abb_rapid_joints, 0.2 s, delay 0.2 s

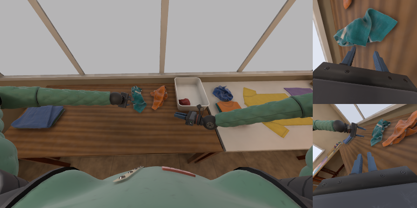R joints 87 61 -140 130 89 28 172, 514 -138 185, 41 88 -23, 79 -47 -40, 15. L joints 76 57 -111 120 26 -50 -15, 692 231 114, 56 -16 -81, -78 22 -59, 52. Torso joints 843. Base. Head 0 52. Camera 137 0 795, 61 0 -79, 0 -100 0
T_ROB_R: MoveAbsJ [86.9,61.4,-139.5,130.2,89.4,28.1,171.6], vmax, fine, tool0;
T_ROB_R: g_MoveTo 15.4;
T_ROB_L: MoveAbsJ [75.9,57.0,-111.2,120.3,26.1,-50.3,-14.5], vmax, fine, tool0;
T_ROB_L: g_MoveTo 52.1;
Set_torso [843.4];
Set_base [0.0,0.0,0.0];
Set_head [0.0,52.1];

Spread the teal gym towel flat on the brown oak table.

T_ROB_R: MoveAbsJ [86.8,61.4,-139.5,130.1,89.3,28.1,171.6], vmax, fine, tool0;
T_ROB_L: MoveAbsJ [64.5,57.4,-105.8,117.5,0.0,-45.5,-2.8], vmax, fine, tool0;
Set_head [0.1,51.9];
